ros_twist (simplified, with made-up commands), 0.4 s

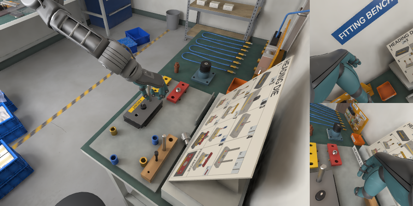R 285 -413 168, 1 1 -100, 72 70 1, 28, tips 15 25 124, 24 68 125, 6 69 125, -10 40 66. L 456 -57 496, 0 0 -100, -100 0 0, 96, tips 15 12 123, 21 -106 124, 4 -106 125, -13 -107 122. Camera 571 -803 658, -39 55 -74, 83 56 -3

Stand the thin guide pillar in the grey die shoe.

right_twist: {linear: {x: 0.182, y: -0.169, z: -0.003}, angular: {x: 0.00, y: 0.02, z: 0.00}}
right_gripper: {position: 0.029}
right_thumb: {thumb_x: 0.000, thumb_y: 0.000, thumb_z: 0.000}
right_index: {index_x: 0.000, index_y: 0.000, index_z: 0.000}
right_middle: {middle_x: 0.000, middle_y: 0.000, middle_z: 0.000}
right_ring: {ring_x: 0.000, ring_y: 0.000, ring_z: 0.000}
left_twist: {linear: {x: 0.000, y: 0.000, z: 0.000}, angular: {x: 0.00, y: 0.00, z: 0.00}}
left_gripper: {position: 0.096}
left_thumb: {thumb_x: 0.000, thumb_y: 0.000, thumb_z: 0.000}
left_index: {index_x: 0.000, index_y: 0.000, index_z: 0.000}
left_middle: {middle_x: 0.000, middle_y: 0.000, middle_z: 0.000}
left_ring: {ring_x: 0.000, ring_y: 0.000, ring_z: 0.000}
